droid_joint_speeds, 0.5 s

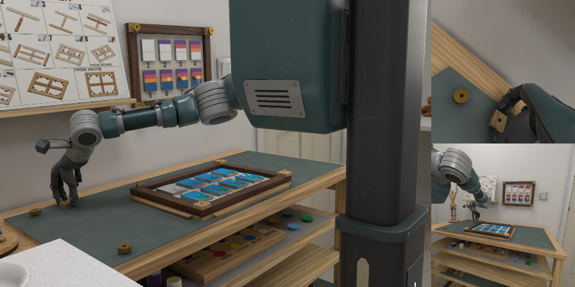R joints 66 -4 -82 54 31 -65 66, 659 158 27, 0 0 -100, 100 3 0, 40, tips 15 19 124, 24 75 126, 6 75 125, -10 40 66, -22 39 59. Torso joints 702. Base. Camera -322 611 357, 68 -71 -19, -73 -69 -4

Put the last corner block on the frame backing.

[0.00, 0.00, 0.00, 0.00, 0.00, 0.00, 0.00, 0.72, 0.001, 0.011, 0.000, 0.000, -0.016, 0.000, 0.000, -0.016, 0.000, 0.000, 0.000, 0.000, 0.000, 0.000, 0.000, 0.000, 0.000, 0.000, 0.000]
